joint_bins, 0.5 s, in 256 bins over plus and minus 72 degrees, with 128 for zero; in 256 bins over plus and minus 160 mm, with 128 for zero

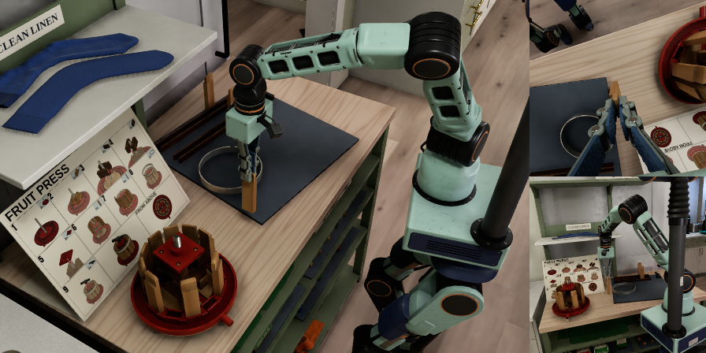R joints -68 30 -65 102 30 66 10, 472 155 199, 3 2 -100, 28 96 3, 7. Torso joints 386. Base. Camera 155 1094 1108, 21 -70 -68, -96 -28 0

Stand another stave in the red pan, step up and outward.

118 145 128 112 141 138 178 0 128 128 128 128
